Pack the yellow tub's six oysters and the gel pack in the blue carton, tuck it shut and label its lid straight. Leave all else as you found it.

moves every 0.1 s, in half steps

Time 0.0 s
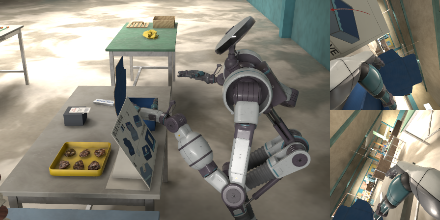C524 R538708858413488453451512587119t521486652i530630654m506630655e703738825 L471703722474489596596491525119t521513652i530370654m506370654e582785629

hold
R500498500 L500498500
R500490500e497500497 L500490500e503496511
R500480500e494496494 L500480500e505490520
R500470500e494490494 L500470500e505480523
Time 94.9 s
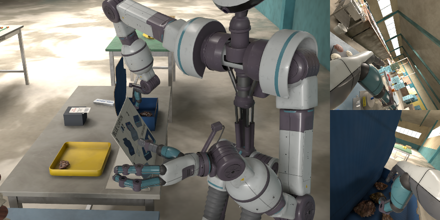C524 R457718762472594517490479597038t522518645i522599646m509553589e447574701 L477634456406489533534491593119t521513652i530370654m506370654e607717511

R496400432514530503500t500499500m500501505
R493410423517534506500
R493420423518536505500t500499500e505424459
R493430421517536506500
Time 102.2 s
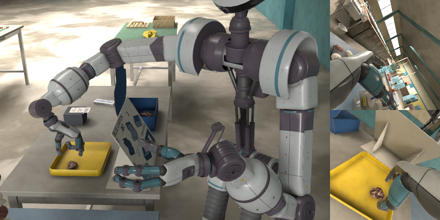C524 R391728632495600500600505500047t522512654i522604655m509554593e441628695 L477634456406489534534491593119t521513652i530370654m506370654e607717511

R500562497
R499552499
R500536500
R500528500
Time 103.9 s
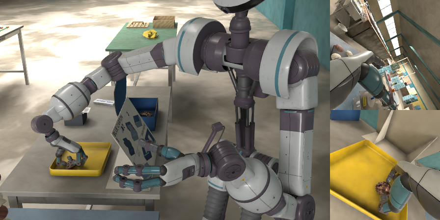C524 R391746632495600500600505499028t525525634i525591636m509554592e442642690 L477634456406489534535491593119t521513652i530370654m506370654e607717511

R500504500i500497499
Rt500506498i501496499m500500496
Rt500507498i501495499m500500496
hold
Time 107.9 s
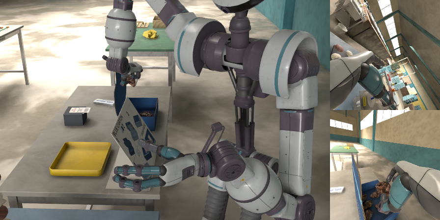C524 R457675732490587549574474562027t524526634i524592636m509556578e467529690 L477634456406489534535491593119t521513652i530370654m506370654e608717511

R556522604507484485500e480530511
R556526601507482485500e477538514
R545520581506484489500e479534512
R525512543e487522507
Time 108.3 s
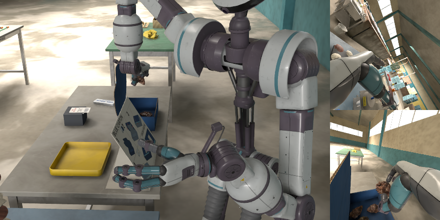C524 R469680754493585552562463570027t524526634i524592636m509556578e463535692 L477635456406489534535491593119t521513652i530370654m506370654e608717511

hold
hold
R500498500501500499500
hold
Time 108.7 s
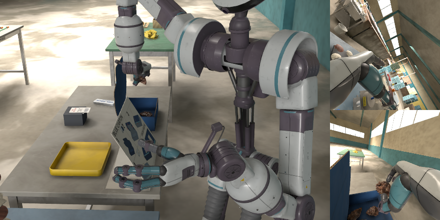C524 R470681756493585552561462570027t524526634i524592636m509556578e462536692 L477634456406489533534491593119t521513652i530370654m506370654e607717510

hold
hold
hold
R522512537503488494500
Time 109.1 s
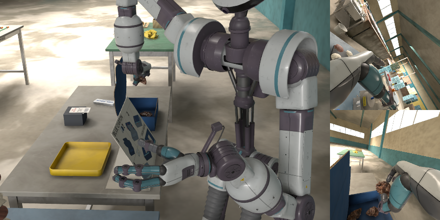C524 R470681756493585552561462570027t524526634i524592636m509556578e462536692 L477634456406489534535491593119t521513652i530370654m506370654e607717510

R543526576506478489500e478548521
R551536593506468483500e473568529
R547538586506464483500e475572532
R538536569505462485500e481572532
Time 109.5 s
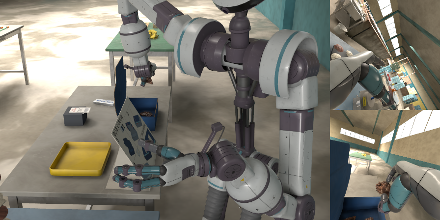C524 R478687772491584554542454578027t524526634i524592636m509556578e457547697 L477634456406489534535492593119t521513652i530370654m506370654e607717510

R532534550506462486500
R521530533504462487500
R512530519503460489500
R506528509502460490500
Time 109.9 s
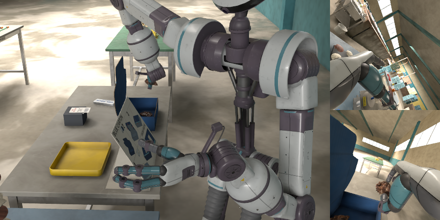C524 R483693780485584552515450585027t524526634i524592636m509556578e453561702 L477634456406489534535491593119t521513652i530370654m506370654e607717510

R501530499502460490500
R496526490500460492500
R490524481500460492500e491550511
R486524474499460493500e494544511
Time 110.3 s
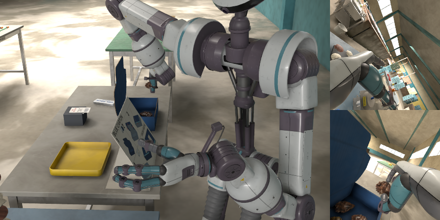C524 R482698778477585547488450585027t524526634i524592636m509556578e451572704 L477634456406489534535491593119t521513652i530370654m506370654e607717510

R482524470497460494500e496542510
R479522464497460494500e494536506
R475522460497460494500e496534504
R475522457497460494500e496532504
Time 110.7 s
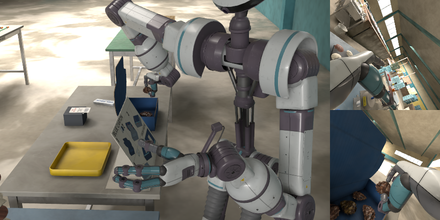C524 R478703772470587539465452580027t524526634i524591636m509556578e450579705 L477634456406489534535491593119t521513652i530370654m506370654e607717511

R475522457497458494500e496528504
R474522456494458494500
R474524456494460494500
R472526457494460494500
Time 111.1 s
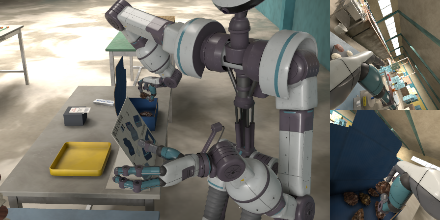C524 R472708762465590526439457567027t524526634i524592636m509556578e449584706 L477634456406489534534491593119t521513652i530370654m506370654e607717510

R472530457496460493500
R474530459496460493500
R474532459493460493500
R472536460493460493500
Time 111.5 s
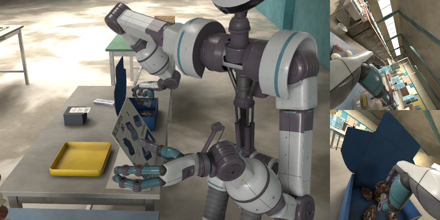C524 R466714752464592513421462548027t524526634i524592636m509556578e448588706 L477634456406489534535491593119t521513652i530370654m506370654e607717510

R474540461493460490500
R474546464493460490500
R475554468492462489500
R482572478489464486500
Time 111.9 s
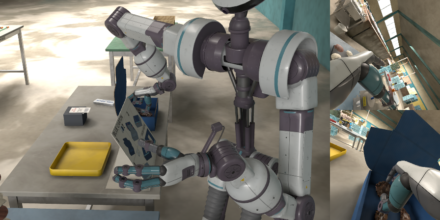C524 R461724744469595499408470526027t524526634i524591636m509556578e448593707 L477634456406489534535491593119t521513652i530370654m506370654e607717510

R487586490489468483500
R494580500490474484500
R497564503493482487500
R499542501494488491500
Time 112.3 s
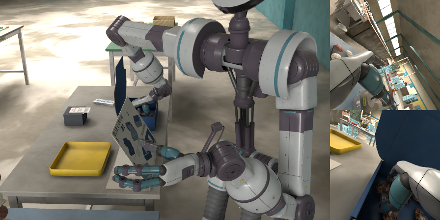C524 R460740743480597488402482510027t524526634i524592636m509556578e449604708 L477634456406489534535491593119t521513652i530370654m506370654e607717510

R499528499497492494500
R500512500
hold
hold
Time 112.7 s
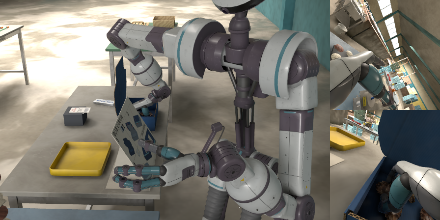C524 R460744743483598486401484506027t524526634i524592636m509556578e449607708 L477634456406489534535491593119t521513652i530370654m506370654e607717510

hold
hold
Rt501505499i501495498
R500498500t500502500i500498500
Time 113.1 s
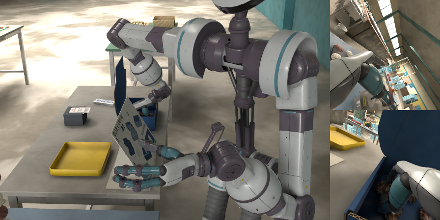C524 R460744743484598486401484507027t524526634i524591636m509556578e449606708 L477634456406489534534491593119t521513652i530370654m506370654e607717510

R501494501t500499500i500500501
R501488501i500501502
R501480501499506501500t500499500i500501503
R500468500499512504500t500496503i499503505m500499503
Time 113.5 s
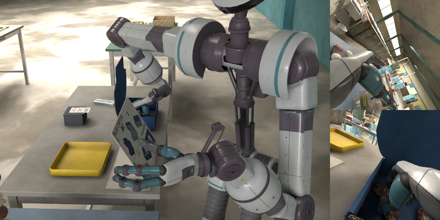C524 R460741743482597486402484509029t524525634i524593639m509556578e449605708 L477634456406489534534491593119t521513652i530370654m506370654e607717510

R503446500497522508500t498493509i498506509m500499507
R504428499497528511500t495493510i498504507m500500507
R506420503498534513500t498496507i499503504m500500508e497442494
R506424506498538513500t498500502m499500507e500442494
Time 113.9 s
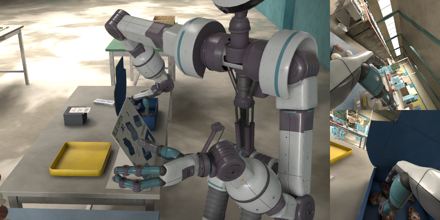C524 R461726743472596489407476529039t521517644i522598647m509555587e448596707 L477634456406489533534491593119t521513652i530370654m506370654e607717511

R508432509498540513500t500500501i500501500m499499506e501448496
R510440513498540513500t501499501m500500504e503458494
R508448514498538513500
R510452516500540511500t501499500
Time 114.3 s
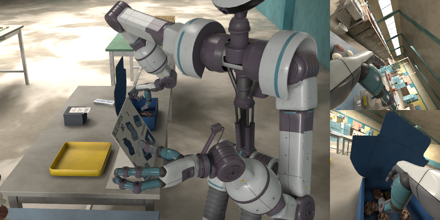C524 R462714746462593498421469553039t522517646i522599647m509554592e449586706 L477635456406489533534491593119t521514652i530370654m506370654e607718511

R508456514501540513500
R510460516501540513500
R510464519501540510500
R510466519501540510500
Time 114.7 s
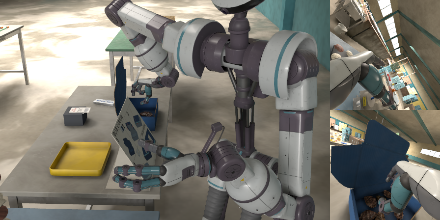C524 R464706750456589510442463573040t522517645i522599647m509555593e449578705 L477634456406489534534491593119t521514652i530370654m506370654e607718510

R508468520501540510500
R510472519501540510500
R508472520501540510500
R508474517503540509500
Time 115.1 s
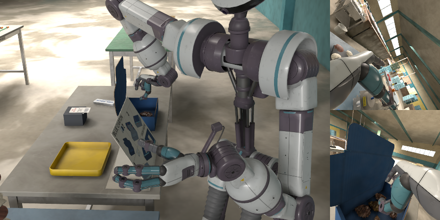C524 R465700754454586522464460584040t522517645i522599647m509555593e451571704 L477634456406489533534491593119t521514652i530370654m506370654e607718510

R505472511501540507500
R503474503500540508500e518448496
R500472497500540508500e521444496
R497472491500540508500e523444495
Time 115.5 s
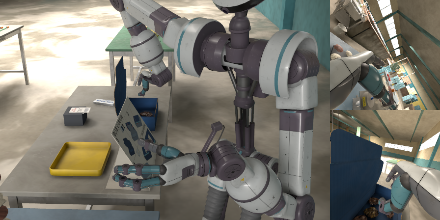C524 R466694756457583536495458591040t522517645i522599647m509555593e454561703 L477634456406489534535492593119t521514652i530370654m506370654e607717510

R495472483498540507500e523442489
R491474476497542506500e523444486
R486474466497542506500e523444486
R484472460497540506500e524448488
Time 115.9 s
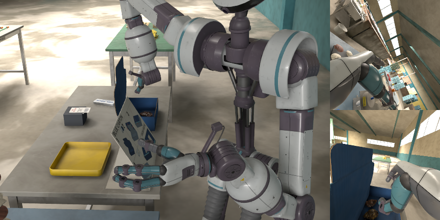C524 R465688751465581546524460588040t522517645i522599647m509555593e459550700 L477634456406489533534491593119t521514652i530370654m506370654e607717511

R482472453497540506500e524452488
R481476452494538506500e524458491
R486486466496524504500
hold
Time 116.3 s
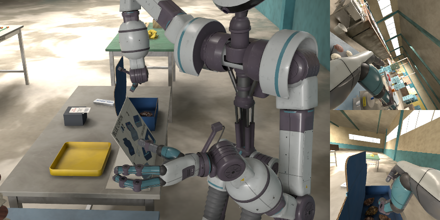C524 R462684743473582551543463582040t522517645i522599647m509555593e463542699 L477634456406489533534491593119t521514652i530370654m506370654e607717511

R499500499
hold
R499500501
hold
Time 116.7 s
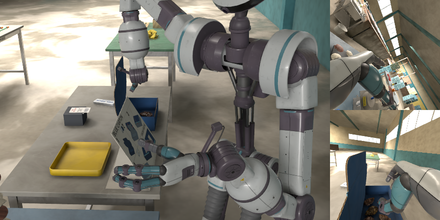C524 R462684743473582551543463582040t522517645i522599647m509555593e463542698 L477634456406489534535491593119t521514652i530370654m506370654e607717511

R499498496500504500500
R491490473499516501500
R478480446496530504500
R472474425491538506500e525476500
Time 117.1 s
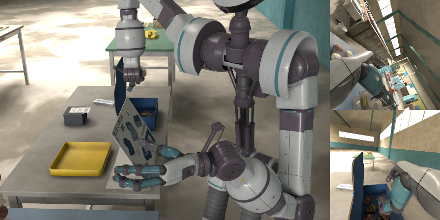C524 R460682736478582553555466576040t522517645i522599647m509555593e464540698 L477634456406489533534491593119t521514652i530370654m506370654e607717511

R469474416491542506500e527482508
R468474409490542504500e521492510
R465478406490540504500e511504512
R462478400489540505500
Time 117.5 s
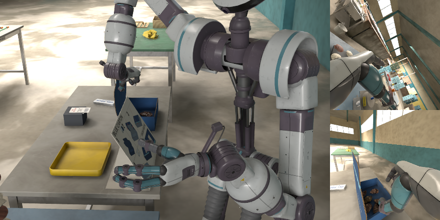C524 R454677717490585552575472559040t522517645i522599647m509555593e469537699 L477634456406489533534491593119t521514652i530370654m506370654e607717511

R461478396489540505500
R459476392487540504500
R458474390486538505500
R458474390484536507500
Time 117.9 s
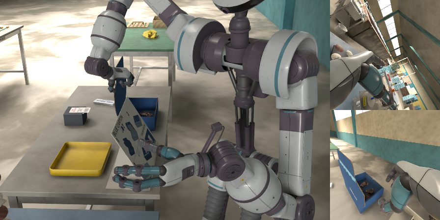C524 R446672695500589547590480539040t522517645i522599647m509555593e468541702 L477634456406489533534491593119t521514652i530370654m506370654e607717511

R459472392484534507500
R459472392484530507500
R459470392483528508500
R458468393480522508500
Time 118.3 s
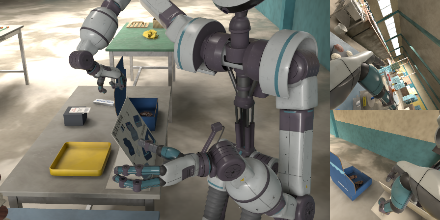C524 R438666673503593537597488521040t522517645i522599647m509555593e466546704 L477634456406489533534491593119t521514652i530370654m506370654e607717511

R459464395480518508500
R461462396479512510500
R459460397477506514500
R461456402474496517500
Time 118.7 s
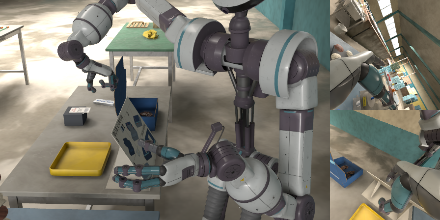C524 R430658652498597523599498516040t522517645i522599647m509555593e464552706 L477634456406489533534491593119t521514652i530370654m506370654e607717511

R462454409473488518500
R465454417471482519500
R465454423473478521500
R462454420474480522500
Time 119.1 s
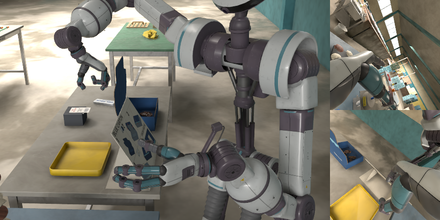C524 R422649634483599503595515527040t522517645i522599647m509555593e463557708 L477634456406489534535491593119t521514652i530370654m506370654e607717511

R456452414474486522500e480530497
R451456406478496518500e463542491
R449460404481506515500e448556481
R456472414487516510500e442564475
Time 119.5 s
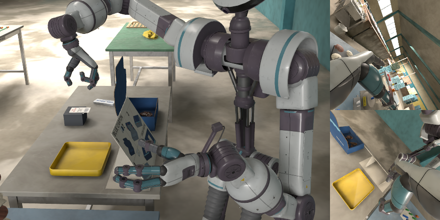C524 R412640615471595490592530525040t522517645i522599647m509555593e456566706 L477634456406489533534491594119t521514652i530370654m506370654e607717511

R462478429491520506500e445562472
R466484439494522503500e445568469
R470484446496522501500e455550471
R475488454497520500500e471504470
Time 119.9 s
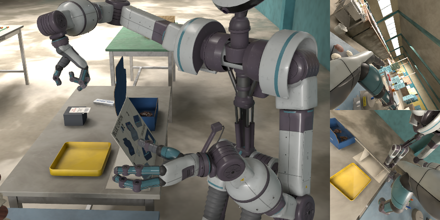C524 R406637604469595491594532512040t522517645i522599647m509555593e445578700 L477634456406489533534491593119t521514652i530370654m506370654e607717511

R477490459497518500500e486448466
R481492463497516500500e494436467
R485492470497514500500e496450473
R490498481e496478484
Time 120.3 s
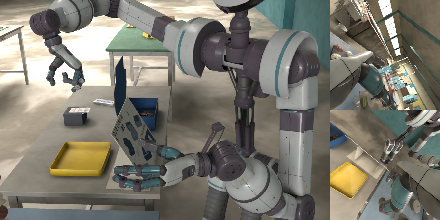C524 R401635596468595494595532499040t522517645i522599647m509555593e443567693 L477634456406489533534491593119t521514652i530370654m506370654e607717511

R494498491497504500500
hold
hold
R501502501
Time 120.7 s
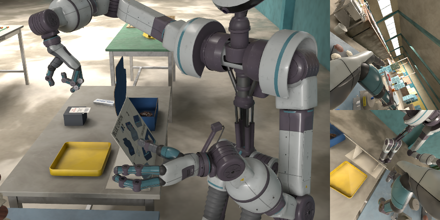C524 R401635596468595493595532498040t522517645i522599647m509555593e443567693 L477634456406489534535491593119t521514652i530370654m506370654e607717510

hold
hold
B499499500
B498498498
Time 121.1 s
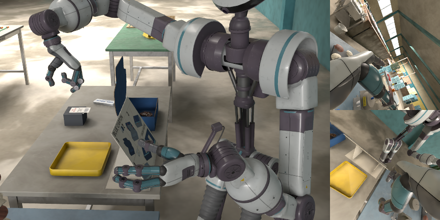C524 R401635596468595493595532498040t522517645i522599647m509555593e443567693 L477634456406489534535491593119t521514652i530370654m506370654e607717511

B496495496
B494493494
B491490492
B489487489
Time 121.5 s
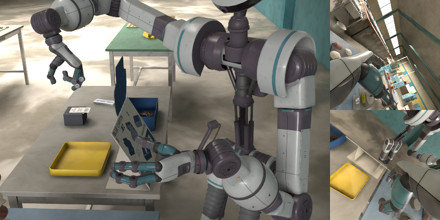C524 R401635603468595494595532496040t522517645i522599647m509555593e444567698 L474634462407489535536491593119t521514652i530370654m506370654e606717513

B486484487
B484482485
B482480484
B480478481
